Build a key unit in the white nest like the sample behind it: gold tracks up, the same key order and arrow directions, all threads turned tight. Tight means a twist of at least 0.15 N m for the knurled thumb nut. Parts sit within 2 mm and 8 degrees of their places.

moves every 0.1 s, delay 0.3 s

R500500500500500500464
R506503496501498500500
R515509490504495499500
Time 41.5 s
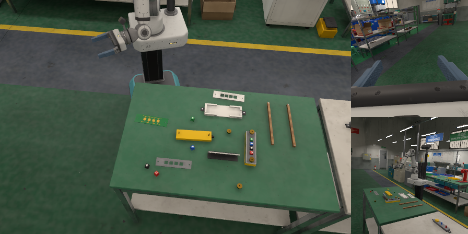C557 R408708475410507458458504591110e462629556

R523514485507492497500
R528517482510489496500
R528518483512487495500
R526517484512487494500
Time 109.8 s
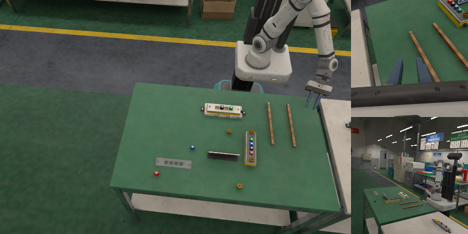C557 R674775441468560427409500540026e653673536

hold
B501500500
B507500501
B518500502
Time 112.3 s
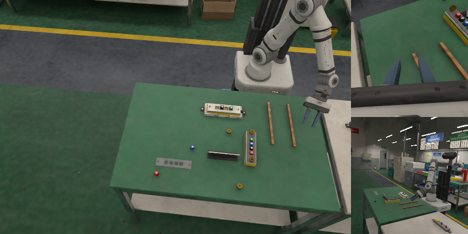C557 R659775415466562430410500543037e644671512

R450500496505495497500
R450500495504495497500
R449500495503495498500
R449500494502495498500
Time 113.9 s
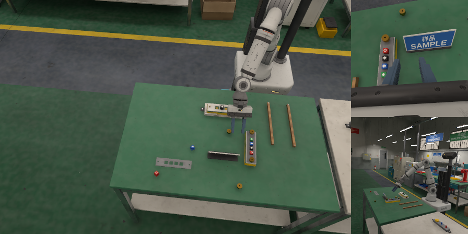C557 R570776404501574433400507506037e608675504

R450499494495485503500
R450498494495484504500
R451500494495484504500
R453508494495485504500
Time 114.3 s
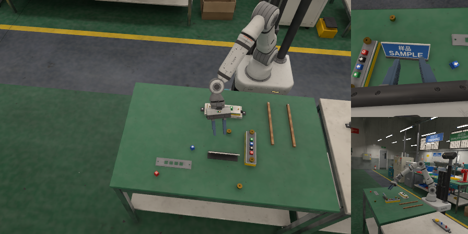C557 R548776401514570430401505485037e592684497

R458518495496487503500
R472527497499491500500
R488532498501495498500
R496527499
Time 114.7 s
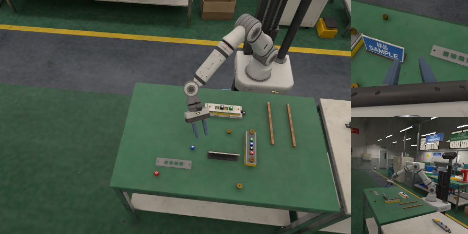C557 R527778399527567431408498462037e574698491

R499518500
R501509501
hold
R500500500501500500500
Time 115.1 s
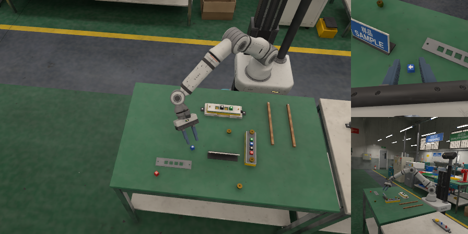C557 R522790398533567433410500456037e567706487

hold
hold
R502508495
R504516491
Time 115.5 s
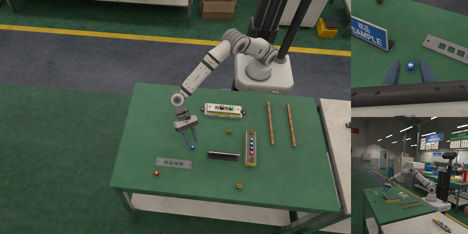C557 R522792398533567434410500456037e567707487

R503519492
R501515497
R500508500499500500500
hold
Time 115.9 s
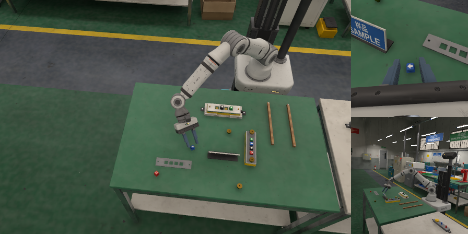C557 R523796396533567434410500456037e566710484

hold
R500500500500500500476
hold
hold
